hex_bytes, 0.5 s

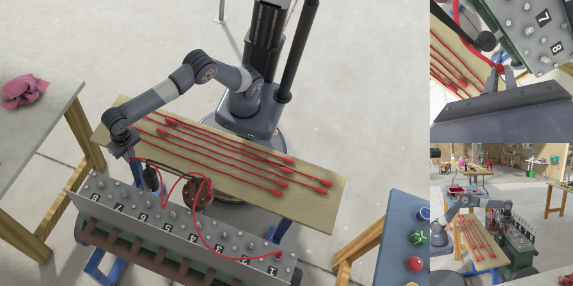R -260 1275 666, 6 100 -5, -68 0 -73, 17. Base. Camera 1419, 4 87 50, 100 -4 0

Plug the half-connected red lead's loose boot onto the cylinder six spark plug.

BE7A0387281BC557D2FF1800800800
